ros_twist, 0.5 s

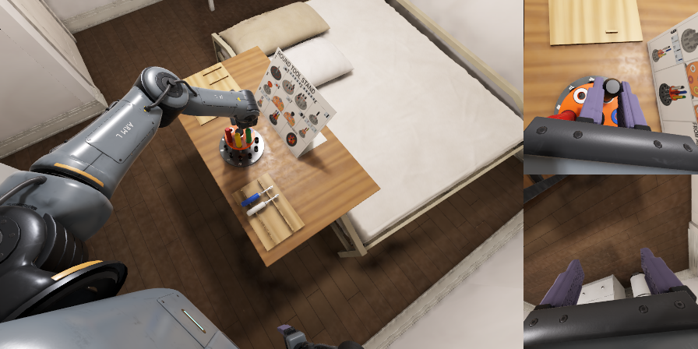R 63 -173 171, -20 15 -97, -60 -80 0, 80. L 609 471 203, 35 53 -77, 83 -56 -1, 23. Base. Camera 204 34 1013, 29 22 -93, 61 -79 0

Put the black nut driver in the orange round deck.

right_twist: {linear: {x: 0.000, y: 0.000, z: 0.000}, angular: {x: 0.00, y: 0.00, z: 0.00}}
right_gripper: {position: 0.080}
left_twist: {linear: {x: 0.001, y: -0.001, z: -0.030}, angular: {x: 0.00, y: 0.00, z: 0.00}}
left_gripper: {position: 0.000}
cmd_vel: {linear: {x: 0.000, y: 0.000}, angular: {z: 0.000}}
